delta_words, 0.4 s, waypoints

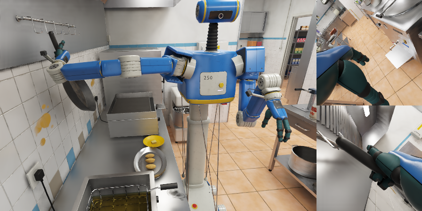R -553 60 951, -83 -19 52, 55 -26 79, 0, tips 62 98 78, 21 36 70, 6 34 57. L 483 391 656, 0 100 0, -8 0 100, 96, tips 15 12 123, 21 -106 124, 4 -106 125. Base. Camera 793, -1 37 93, 100 2 0

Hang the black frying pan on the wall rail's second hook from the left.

R left 15 up 4 near 8 tipnear 4 ccw 1 tipleft 8t503498502i500500496m499504499 L right 1 down 1 away 1 tipaway 0 B500500500
